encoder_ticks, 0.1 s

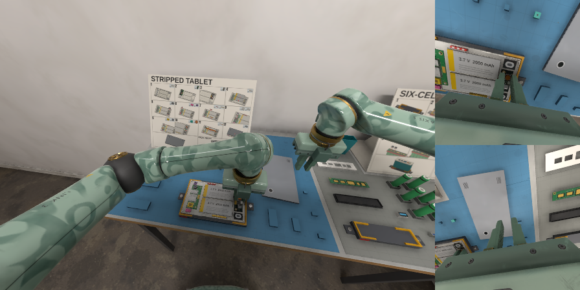R joints 94 59 -84 114 -130 111 27, 468 -278 909, 1 0 -100, -15 -99 0, 18. L joints 77 0 -78 98 114 -130 -49, 391 -72 856, -1 0 -100, -15 -99 0, 14. Torso joints 254. Base. Head 0 45. Camera 184 0 1290, 71 0 -71, 0 -100 0
3119,2722,1094,3343,572,3311,2351,18,2922,2046,1156,3159,3346,563,1490,14,254,0,0,2048,2047,2559

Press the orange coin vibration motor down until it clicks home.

3119,2723,1094,3343,572,3311,2351,18,2927,2034,1154,3149,3349,564,1494,14,254,0,0,2048,2046,2560
